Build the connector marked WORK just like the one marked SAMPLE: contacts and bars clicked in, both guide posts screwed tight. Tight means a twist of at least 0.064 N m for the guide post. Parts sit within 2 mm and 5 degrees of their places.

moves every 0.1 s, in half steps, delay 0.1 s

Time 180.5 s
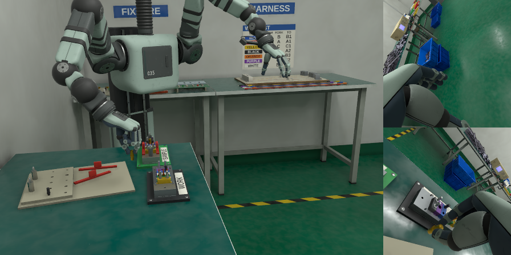C516 R462576476508600498599492490000t513529604i513548605m506537558r492534552e428483521 L581543588499600501434499575081t513510603i518411604m503411605r489410602e510457619

R575502490500484500500
R554520493498488500500r500501499
R532530498t500504499
R514528501t500502500i500497499
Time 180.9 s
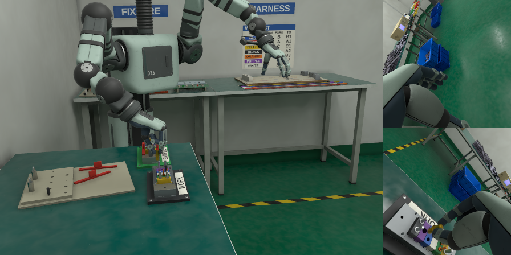C516 R478577473508600499600492502000t513530604i514548605m506537557r492534551e434490519 L581543588499600501434499575081t513510603i518411604m503411605r489410602e510457619

R504518502m500500501
Rt500502500i500498500r500499501
Rt500502500i500499500m500500502
R498498502500498500500r500499502
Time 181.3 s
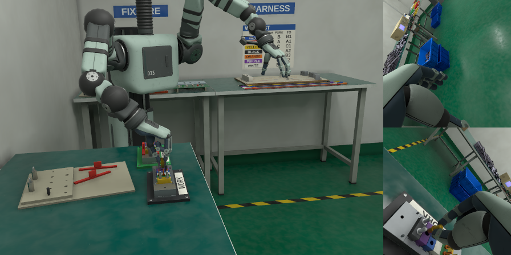C516 R480581473509600499600491502000t513529605i513548605m506537558r492535551e436493517 L581542588499600501434499575081t513510603i518411604m503411605r489410602e510457619

Rt500501499
R500498502m500500501
Rr500500501
Rm500500501
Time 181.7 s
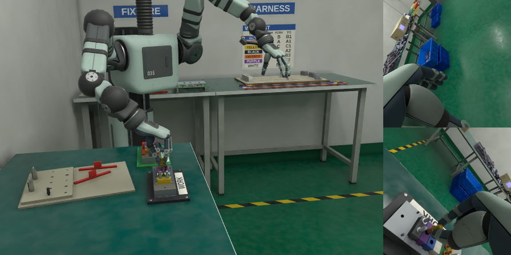C516 R480581472509600499600491503001t513529604i513548606m506537559r492534553e435494517 L581543588499600501434499575081t513510603i518411604m503411605r489410602e510457619

R500502504r500500501
R500504502
R500504502m500500501
R500504502
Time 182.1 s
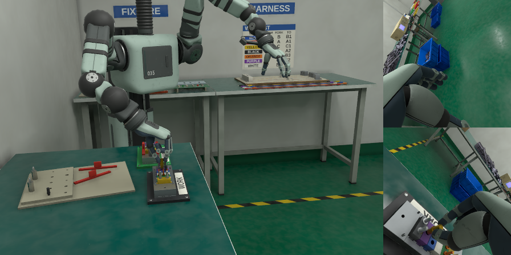C516 R480582472509600499600491503001t513529604i513548606m506537560r492534554e436494517 L581543588499600501434499575081t513510603i518411604m503411605r489410602e510457619

R500504504
R500502502
hold
hold
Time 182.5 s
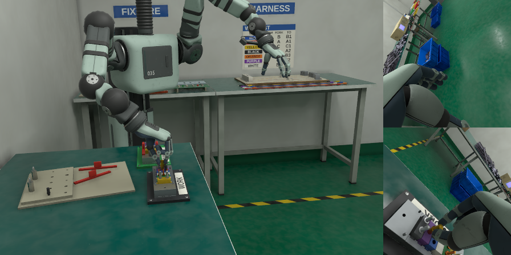C516 R481583472509600499600491503001t513529604i513548606m506537561r492534554e436495517 L581543588499600501434499575081t513510603i518411604m503411605r489410602e510457619

Rt500501500
R498498504
hold
hold
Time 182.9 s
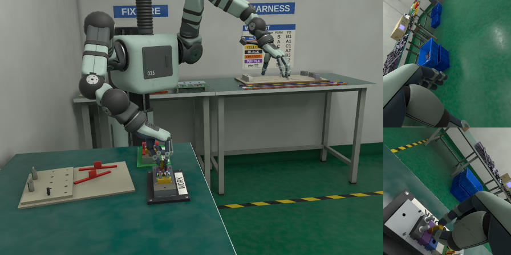C516 R480583472509600499600491503001t513529604i513548606m506537561r492534554e436495517 L581543588499600501434499575081t513510603i518411604m503411605r489410602e510457619

R500502502
R502508502
R502508502
R500504502i500499500
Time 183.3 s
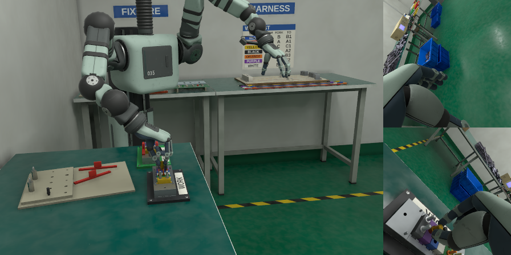C516 R481585472509600499600491503001t513529604i513548606m506537561r492534554e436496516 L581543588499600501434499575081t513510603i518411604m503411605r489410602e510457619

Rt500501500i500499500
R500500502t500499500i500501500
hold
Rt500498500i500501500
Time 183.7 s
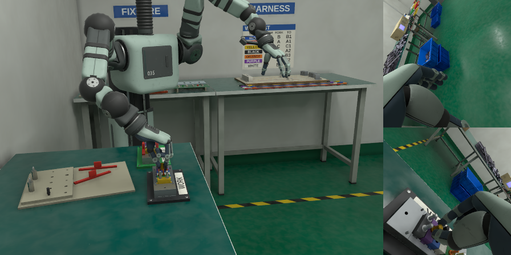C516 R481585472509600499600491503002t513528605i513548606m506537561r492534554e436496516 L581543588499600501434499575081t513510603i518411604m503411605r489410602e510457619

Ri500502500
Rt500497500i499504500
Rt500499500m500500501r500500501
hold
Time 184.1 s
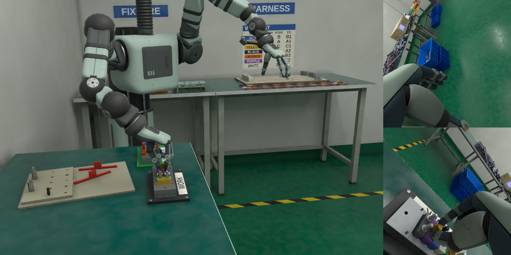C516 R481585472509600499600491503005t512526605i513550606m506537561r492534554e436496516 L581543588499600501434499575081t513510603i518411604m503411605r489410602e510457619

Rr500500501
Rr500500501
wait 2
R500492504
R500486504
R500480502
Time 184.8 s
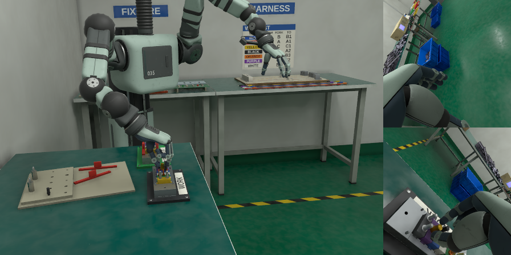C516 R481585472509600499600491503006t512526605i513553606m506537562r492534555e436496516 L581543588499600501434499575081t513510603i518411604m503411605r489410602e510457619

R496478502500502500500
R474484497500508500500
R446494489500514500500t500499500
R419500480500522500500i500501500
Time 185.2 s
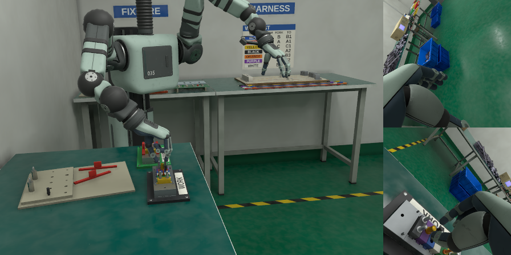C516 R479581472509600499600491501006t512526605i513553606m506537562r492534555e434493517 L581543588499600501434499575081t513510603i518411604m503411605r489410602e510457619

R401502475500528500500
R393504474500530500500
R391504472500530500500
R391504472500530500500
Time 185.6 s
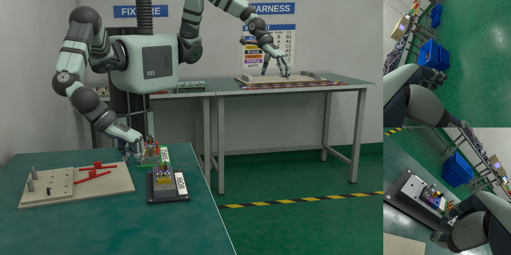C516 R456582466509600498597491480008t512525605i513553606m506537562r492534555e421491516 L581542588499600501434499575081t513510603i518411604m503411605r489410602e510457619

R391502472500530500500
R391502474500530502500
R393502474500530502500
R397502475500530500500
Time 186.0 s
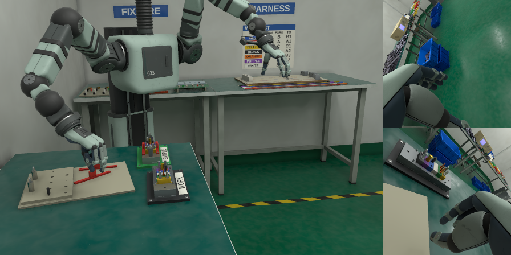C516 R436583460508600496592491461008t512525605i513553606m506537562r492534555e411492516 L581542588499600501434499575081t513510603i518411604m503411605r489410602e510457619

R403502475498528500500
R417508480498524500500
R433512484500520502500
R456514492500512502500
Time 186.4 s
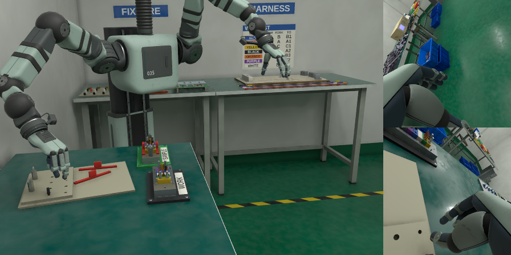C516 R415585454507600494582491444008t512525605i513553606m506537562r492534555e400495517 L581542588499600501434499575081t513510603i518411604m503411605r489410602e511457619

R476514497500506500500
R490510499
hold
hold
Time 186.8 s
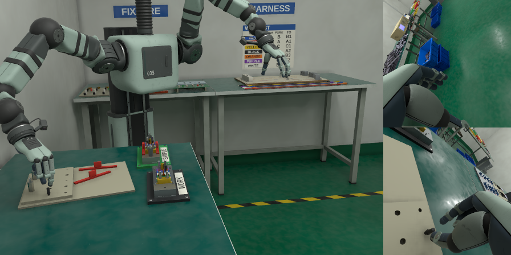C516 R408588453507600495578491438008t512525605i513553606m506537562r492534555e397499517 L581543588499600501434499575081t513510603i518411604m503411605r489410602e511457619

hold
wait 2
R504498504
hold
hold
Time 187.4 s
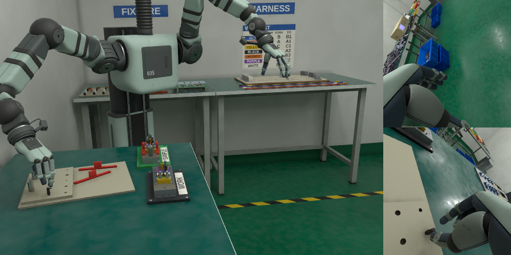C516 R409588453507600494578491439008t512525605i513553606m506537562r492534555e397499517 L581542588499600501434499575081t513510603i518411604m503411605r489410602e511457619

R500496502
hold
R500498502
R500508502
R498516502500500502500
R498520502502500502500
